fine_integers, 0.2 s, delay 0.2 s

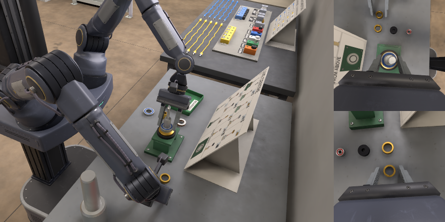R 559 -212 17, 0 50 -87, 100 0 0, 54. L 497 4 108, 0 -50 -87, -100 -1 0, 45. Base. Camera 715 -659 747, -25 73 -64, 92 38 8
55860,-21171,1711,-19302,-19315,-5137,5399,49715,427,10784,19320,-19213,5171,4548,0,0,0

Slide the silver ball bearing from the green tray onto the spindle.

55855,-21127,1732,-19312,-19313,-5137,1399,49740,456,10166,19313,-19211,5188,6548,3,4,-1
